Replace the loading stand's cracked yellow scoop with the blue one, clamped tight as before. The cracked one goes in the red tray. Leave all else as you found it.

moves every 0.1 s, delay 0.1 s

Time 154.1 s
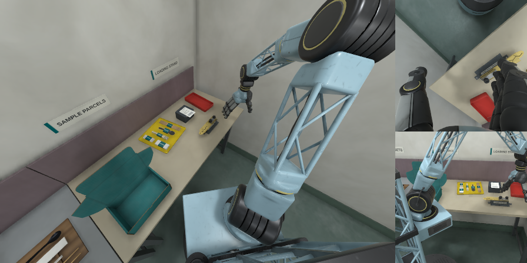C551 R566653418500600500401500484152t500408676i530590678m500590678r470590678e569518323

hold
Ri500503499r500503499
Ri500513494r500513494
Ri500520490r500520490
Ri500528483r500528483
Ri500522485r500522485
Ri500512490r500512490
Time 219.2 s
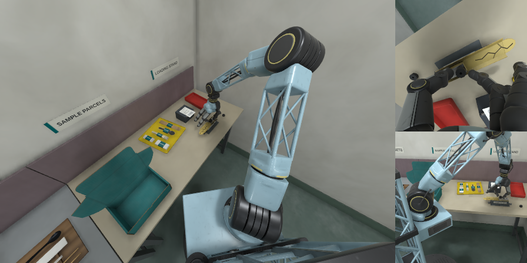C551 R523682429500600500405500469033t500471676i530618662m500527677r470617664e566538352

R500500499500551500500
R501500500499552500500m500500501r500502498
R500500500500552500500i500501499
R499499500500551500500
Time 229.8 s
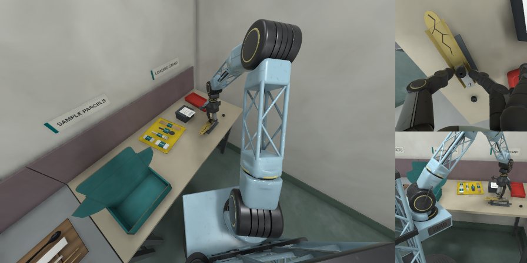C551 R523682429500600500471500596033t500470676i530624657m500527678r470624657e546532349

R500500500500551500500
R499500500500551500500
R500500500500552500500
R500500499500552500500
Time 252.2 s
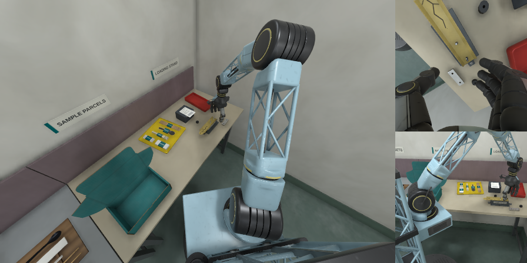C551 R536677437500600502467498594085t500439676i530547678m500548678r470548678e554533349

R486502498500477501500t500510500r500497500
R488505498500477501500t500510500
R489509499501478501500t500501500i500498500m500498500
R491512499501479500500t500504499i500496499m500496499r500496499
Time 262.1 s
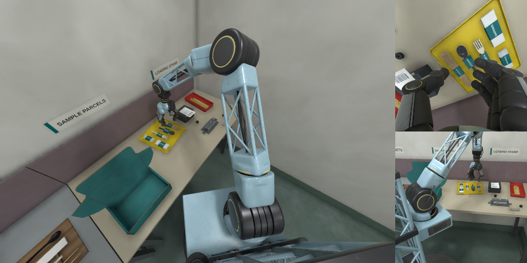C551 R443671412497600501414498449055t500460676i530538678m500538678r470538678e524540355

R453500448499447500500
R453501448499448500500
R454501448499448500500
R454501447500447499500
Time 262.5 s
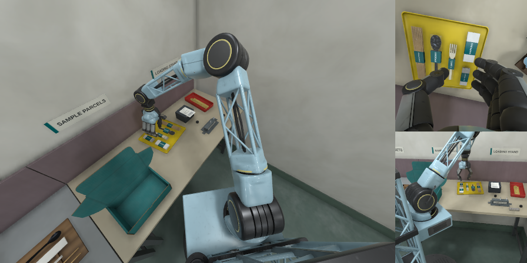C551 R424671391499600498473498404055t500460676i530538678m500538678r470538678e519544357

R454500447500448500500
R455501447500452500500
R457501446500465500500e468516500
R458501445500480500500
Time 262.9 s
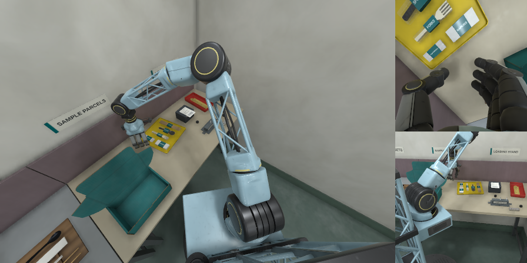C551 R405672369501600498544497410055t500460676i530538678m500538678r470538678e507551359

R459501443500492500500
R460500443
R461501442
R461501443
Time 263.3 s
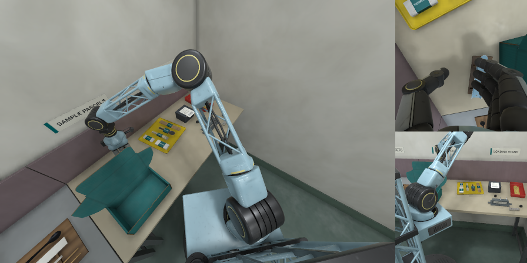C551 R388672345502600498560497420055t500460676i530538678m500538678r470538678e491554354

R462502443499500501500
R464503445
R474511454e469512484
R485521465e476513490
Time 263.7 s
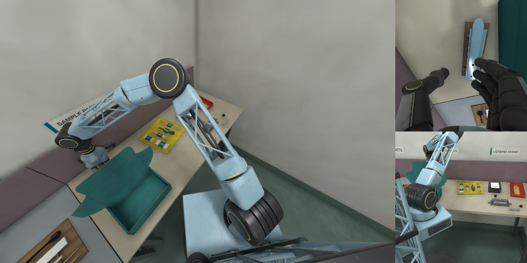C551 R372673322502600498560497420055t500460676i530538678m500538678r470538678e475557344

R497526479e486511497
R504524489e493508501
R505515496
R503507499
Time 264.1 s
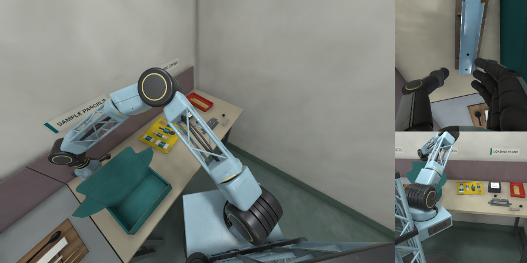C551 R369683311502600498560497420055t500460676i530538678m500538678r470538678e468562341

hold
hold
hold
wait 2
R502507494t500498500i500502500m500502500r500503500
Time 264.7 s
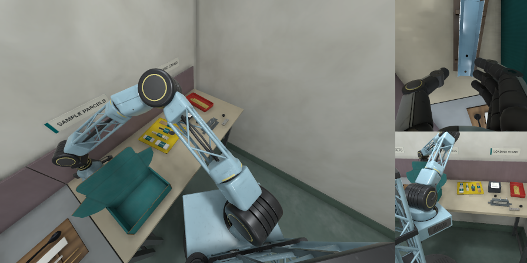C551 R370684311502600498560497420055t500460676i530538678m500538678r470538678e467562342

R504514489t500495500i500505500m500505500r500505500
R505520489500501500500
R503521493
R502518497
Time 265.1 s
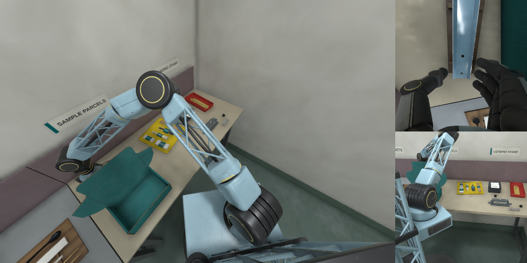C551 R371690307502600497560497420062t500456676i530542678m500542678r470542678e466563341

R501513499
R500506500
R500502500
hold
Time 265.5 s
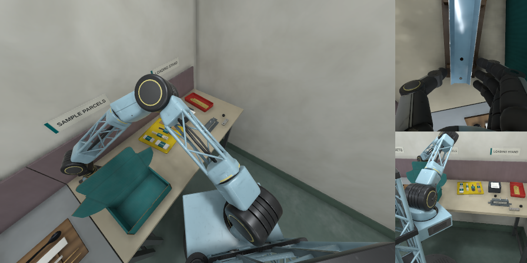C551 R371695307502600497560497420064t500455676i530542678m500542678r470542678e464566341

hold
Rt500502500i500498500m500498500r500498500
Rt500506500i500495500m500494500r500495500
Rt500509500i500491500m500491500r500492500
Rt500511500i500489500m500489500r500489500
Rt500512500i500488500m500488500r500488500
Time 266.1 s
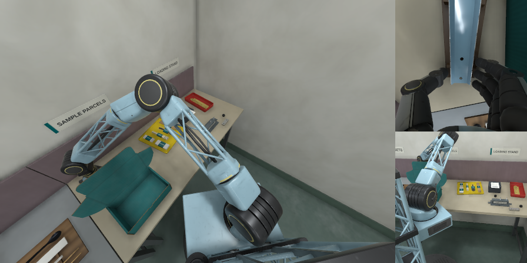C551 R371695307501600497560497420055t500459676i530538678m500538679r470538678e464566341

Rt500503499i500499500m500498499r500499500
Rt500506498i500500499m500499499r500500499
Rt500510496i500498498m500497498r500499498
Rt500510497i500496499m500495499r500496499
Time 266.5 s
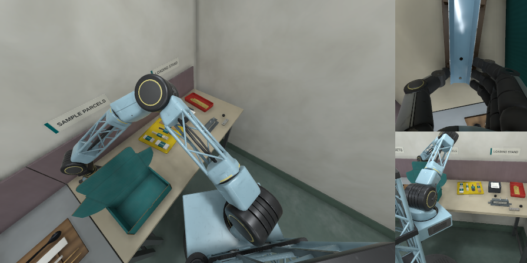C551 R371695307501600497560497420047t500463676i530534679m500533678r470534678e464566341

Rt500510498i500494499m500493499r500494499
hold
hold
R501490500r500495499
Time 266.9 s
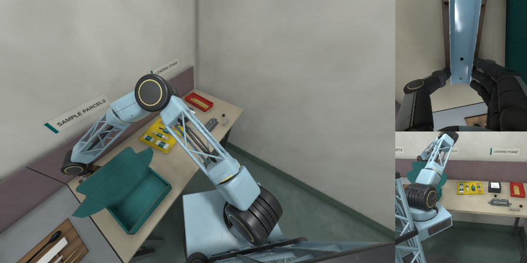C551 R371695307501600497560497420045t500465676i530534678m500533678r470534678e464566341

R501478500
R501463500
R503455504e516479498
R512457521e526479506
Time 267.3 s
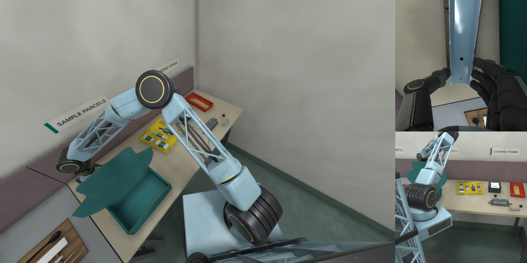C551 R371687307501600497560497420045t500465676i530533678m500533678r470533678e467561340

R522465539e534482514
R529480552e538487520
R533493557e538493523
R534499559e537496523
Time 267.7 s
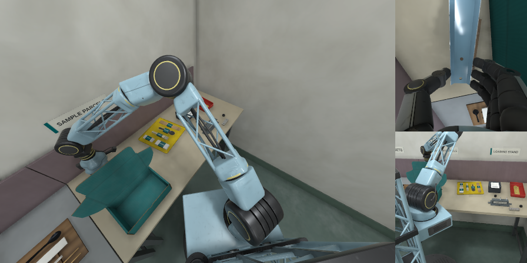C551 R378673320501600498559497420045t500465676i530533678m500533678r470533678e480553345

R534499560e537497521
R534499559e536499519
R535499559501501499500e535500518
R537499558501505499500
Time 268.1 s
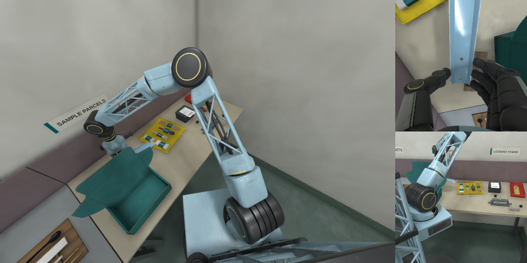C551 R392672345501600497560497420045t500465676i530533678m500533678r470533678e495552354

R539499556500512500500
R543499553500523500500
R547499550501533499500
R551499544501538499500
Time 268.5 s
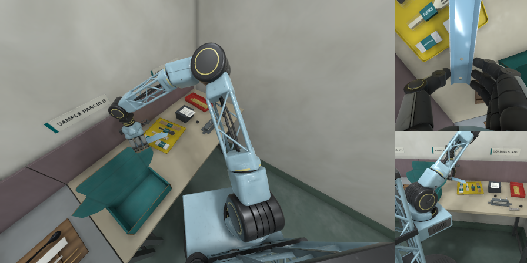C551 R408672368501600497545497411045t500465676i530533678m500533678r470533678e511550359

R555500539500538499500
R559499536500538500500
R560499534500538500500
R560499532500539499500e532482488
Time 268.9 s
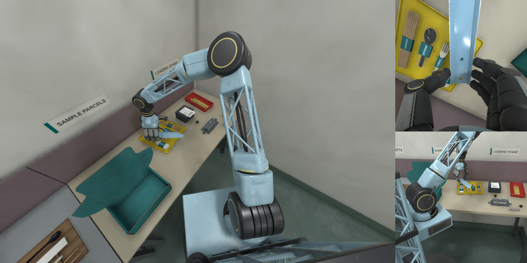C551 R431672385500600497492497400045t500465676i530533678m500533678r470533678e525542356

R560500531500538499500
R561500531500538499500
R561500531500538500500
R561500532500538500500
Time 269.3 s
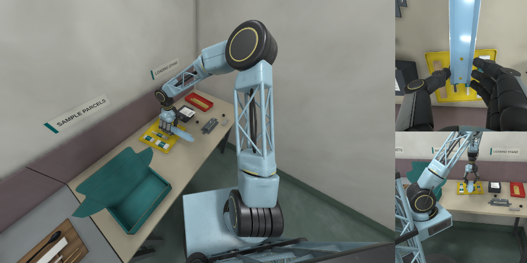C551 R455672398498600498441497420045t500465676i530533678m500533678r470533678e537535351

R561500532500538499500
R560500531500538499500
R560499531500538499500
R561499531500538500500
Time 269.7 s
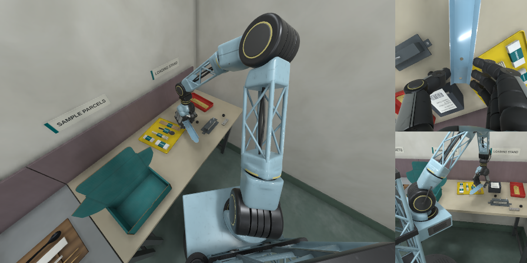C551 R480672412497600499407497463045t500465676i530533678m500533678r470533678e545531347

R561500532501538500500
R560500532501538499500
R559499531500538499500
R556499529500535500500e515505503
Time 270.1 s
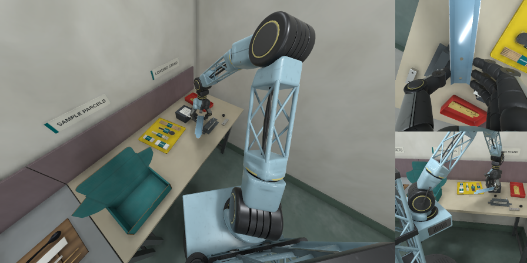C551 R505672425497600501402497517045t500465676i530533678m500533678r470533678e551530345

R551502526500530500500e514507506
R536512519500519500500
R520522511500509499500
R508525504
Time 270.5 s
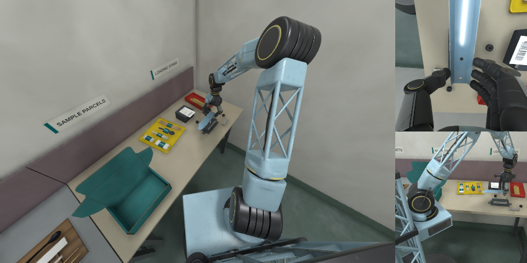C551 R526673436497600501417497556045t500465676i530533678m500533678r470533678e556533348

R502520501
R499511499501500500500
hold
hold
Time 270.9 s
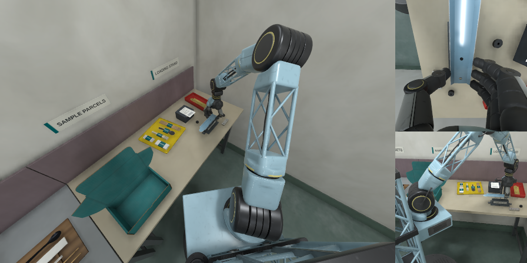C551 R528682437498600501419498558045t500465676i530533678m500533678r470533678e556536352

R500499500
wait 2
R500500499
R500502499
R500503499
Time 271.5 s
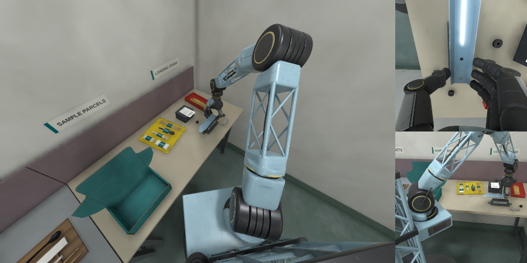C551 R528682436498600502419497558045t500465676i530533678m500533678r470533678e556536352

R500504500
R500505500
R500505500
R500504500
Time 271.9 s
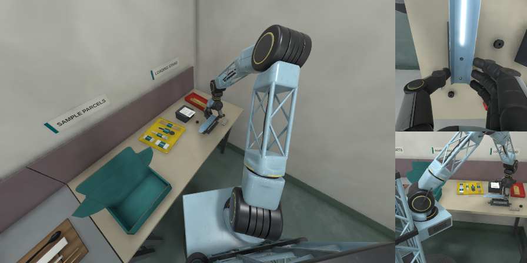C551 R528683436498600502419497558045t500465676i530533678m500533678r470533678e556537352

R500502500
R500501500
hold
hold
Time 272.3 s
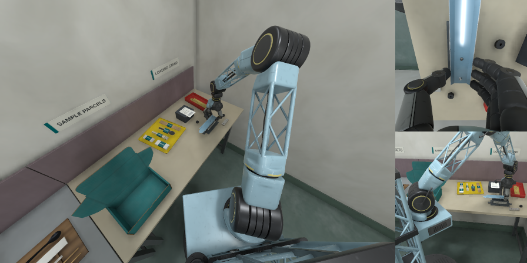C551 R528685436498600502419497558045t500465676i530533678m500533678r470533678e556537353

R500505500
R500510500
R500512500
R500510500
hold
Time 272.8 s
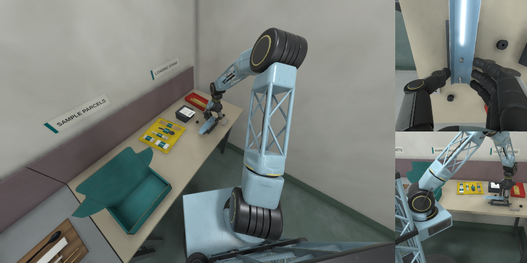C551 R528688436498600502419498558045t500465676i530533678m500533678r470533678e556539355

R500502500
R500500500
hold
Rt500507498i500496499m500495498r500496499
Rt500502500i500499500m500498500r500499500
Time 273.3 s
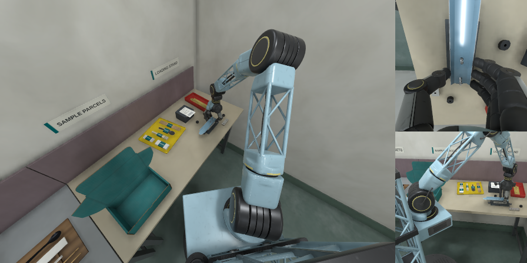C551 R528689436498600502419497558045t500465676i530533678m500533678r470533678e556540355

Rt500499500i500501500m500501500r500501500
hold
Rt500499500i500501500m500501500r500501500
Ri500501500m500501500r500501500
Rt500497500i500503500m500503500r500503500
Rt500493500i500507500m500507500r500507500
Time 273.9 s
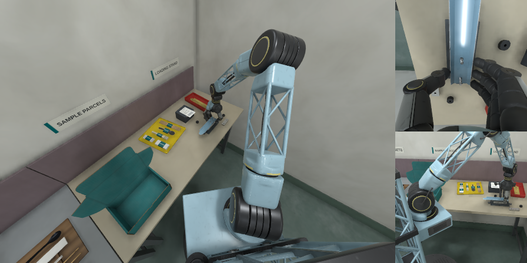C551 R528689436498600502419497558049t500462676i530535678m500535678r470535678e556540355

R500498500t500491500i500508500m500508500r500508500
R500490500t500494500
R500480500
R500473499
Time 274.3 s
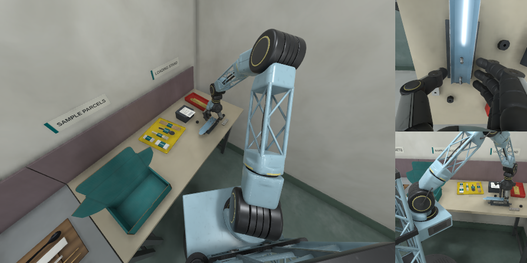C551 R528688436498600502419497558063t500456676i530542678m500542678r470542678e556539355

R500472499
R500482500
hold
hold
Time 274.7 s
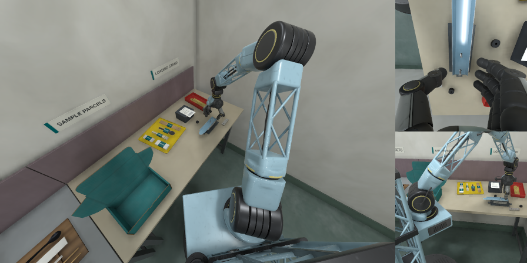C551 R528678436498600502419497558065t500455676i530543678m500543678r470543678e556534350

hold
Rt500499500i500501500m500501500r500501500
Rt500492502i500512502m500507501r500513502
Rt500477504i500535501m500522503r500538501
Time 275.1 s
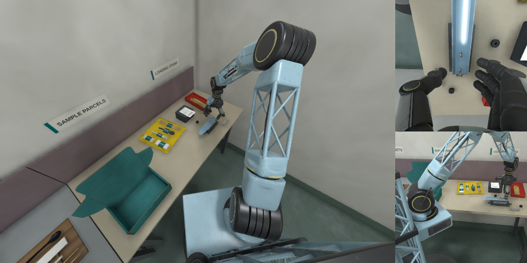C551 R528678436498600502419497558065t500455676i530544678m500543678r470544678e556534350

Rt500463503i500566488m500536502r500556494
Rt500461498i500565479m500537499r500559484
Rt500472496i500544480m500527496r500546478
Rt500484496i500521486r500523486
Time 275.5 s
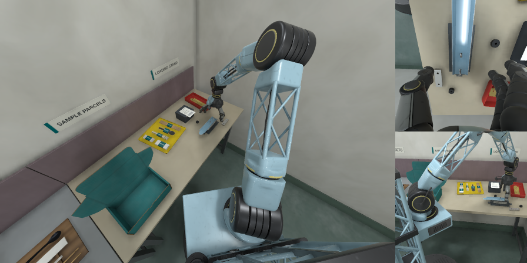C551 R528678436498600502419497558140t500418679i530610667m500582681r470606671e556534350

Rt500492497i500509493r500513490
Rt500497499
R501500500500501500500t500501499m500498500
R508500501500506500500t500505500m500494500
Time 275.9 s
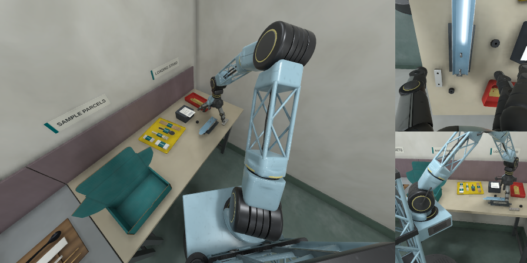C551 R528678436498600502419497558152t500408676i530624657m500590678r470624658e556534350

R515500502500513500500t500508500m500491500
R519499502500522500500t500509500m500490500
R519499502499530500500t500510500m500490500
R519500502499533500500t500509500m500490500
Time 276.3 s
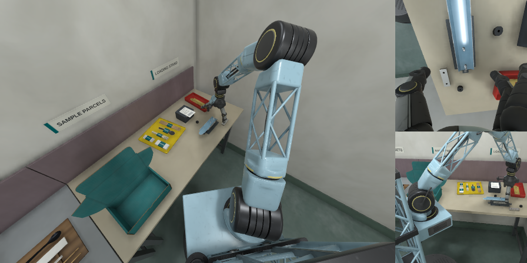C551 R534678437498600502435497576138t500417677i530624657m500579678r470625657e556534349

R519500503499534500500t500508500m500490500
R520500502500533500500t500506499m500489500
R519499502500533500500t500506499m500489500
R519500502499533499500t500507499m500491500
